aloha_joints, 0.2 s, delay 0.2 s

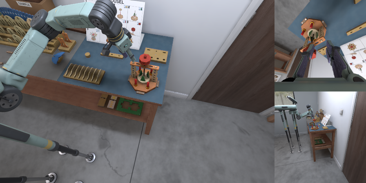R joints 11 109 69 90 90 101 115, 545 -480 1064, 29 -23 -93, 61 79 -1, 37. Torso joints 608. Base. Camera 89 -627 1541, 50 12 -86, 24 -97 0
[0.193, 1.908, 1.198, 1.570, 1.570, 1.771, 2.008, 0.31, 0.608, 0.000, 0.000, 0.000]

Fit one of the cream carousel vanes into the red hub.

[0.119, 1.900, 1.245, 1.563, 1.364, 1.846, 1.857, 0.12, 0.608, 0.000, 0.000, 0.000]
